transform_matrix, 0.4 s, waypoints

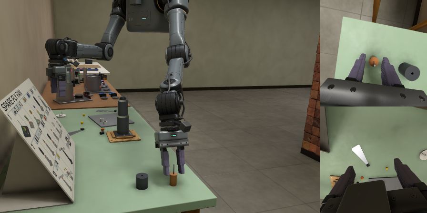R 541 22 188, 0 0 -100, 0 -100 0, 94. L 429 725 48, 11 32 -94, 94 -34 -1, 38. Base. Camera 960 1319 438, -60 -76 -23, -79 61 3
right matrix: 1.000 0.000 0.000 0.541 0.000 -1.000 0.000 0.022 0.000 0.000 -1.000 0.188; gripper: 0.094
left matrix: 0.325 0.939 0.111 0.429 0.884 -0.343 0.317 0.725 0.336 -0.005 -0.942 0.048; gripper: 0.038
base: 0.000 0.000 0.000

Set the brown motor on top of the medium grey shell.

right matrix: 1.000 0.000 0.000 0.541 0.000 -1.000 0.000 0.022 0.000 0.000 -1.000 0.187
left matrix: 0.322 0.939 0.120 0.429 0.881 -0.344 0.324 0.725 0.345 0.002 -0.938 0.036
base: 0.001 0.000 0.001
